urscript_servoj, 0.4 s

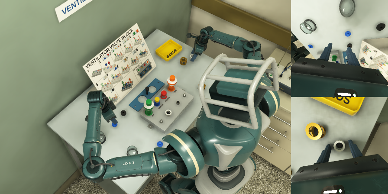R joints 83 47 -101 54 -74 63 -42, 601 -391 18, 18 18 -97, 70 -71 0, 56. L joints 82 66 -76 102 -79 90 -61, 442 294 149, -3 -25 -97, 99 -12 0, 47. Torso joints 404. Base. Camera -213 564 1299, 47 -33 -82, -59 -81 -1
servoj([1.4555, 0.8212, -1.7714, 0.9452, -1.2899, 1.0933, -0.7257]) # right
rq_move(124) # right
servoj([1.4359, 1.1464, -1.3339, 1.7753, -1.3763, 1.5705, -1.0574]) # left
rq_move(147) # left
set_torso([0.404])
set_base([0.000, 0.000, 0.0000])

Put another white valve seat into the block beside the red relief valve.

servoj([1.4537, 0.8196, -1.7692, 0.9419, -1.2882, 1.0950, -0.7370]) # right
rq_move(187) # right
